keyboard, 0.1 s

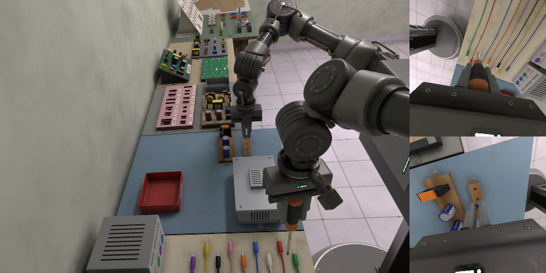R 90 726 934, 0 100 0, 100 0 -3, 8. L 125 510 386, 0 100 0, -99 0 -14, 29. Camera 782, -6 61 79, 100 10 0

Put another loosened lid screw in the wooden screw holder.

R> a1 f5 s1 x8 L> x29
